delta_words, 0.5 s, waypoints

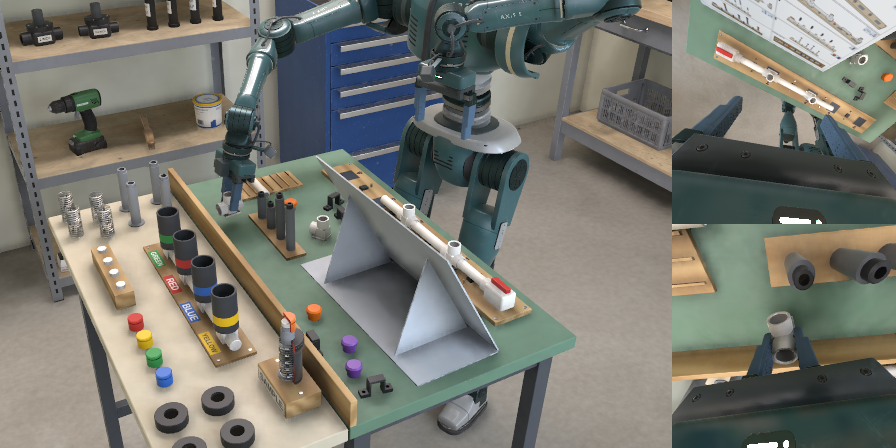R -247 937 1626, -17 98 -12, 61 0 -79, 28. L 221 653 1462, 0 100 0, -69 0 72, 110. Base. Camera 997, 0 52 85, 100 -1 0

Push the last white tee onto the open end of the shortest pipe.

R right 62 up 69 away 19 ccw 16 close 28 L right 0
